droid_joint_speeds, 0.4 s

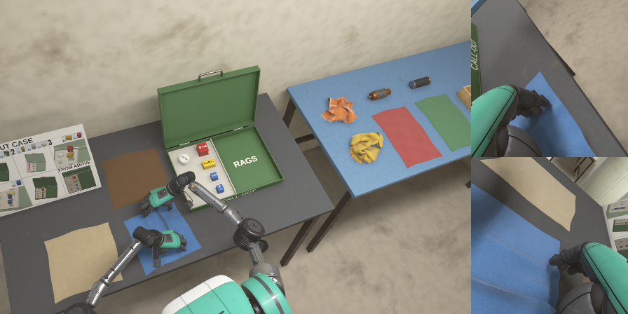R joints 72 25 -55 53 -82 72 115, 628 -105 22, 2 13 -99, 18 97 14, 95, tips 18 -6 123, 21 103 125, 4 106 125, -13 107 122, -28 104 102. L joints 79 22 -80 90 91 -67 -37, 443 -69 22, 2 9 -100, 18 98 9, 96, tips 15 12 123, 21 -106 124, 4 -102 126, -13 -107 122, -28 -104 102. Torso joints 237. Base. Camera -84 180 1637, 40 -37 -83, -53 -84 12

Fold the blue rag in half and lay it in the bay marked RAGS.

[0.09, -0.06, -0.07, -0.05, -0.06, 0.09, -0.01, 0.07, -0.009, 0.003, 0.003, 0.000, -0.004, 0.001, 0.000, -0.008, 0.000, 0.000, -0.008, -0.001, 0.000, -0.009, 0.004, -0.03, 0.06, 0.03, 0.07, -0.01, 0.06, 0.10, 0.05, 0.000, -0.011, 0.002, 0.000, 0.011, 0.001, 0.000, 0.002, -0.002, 0.000, 0.011, 0.000, 0.000, 0.004, 0.003, 0.001, 0.000, 0.000, 0.000]
